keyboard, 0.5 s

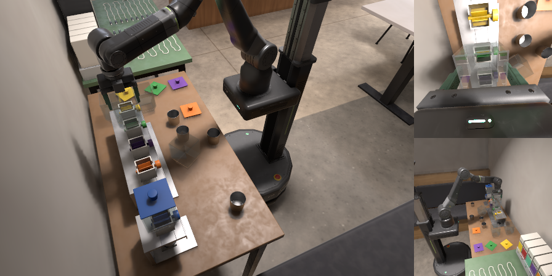R -304 616 700, 0 100 0, 92 0 38, 88. Base. Camera 912, -1 76 65, 100 1 0

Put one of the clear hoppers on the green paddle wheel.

> a1 f8 x11
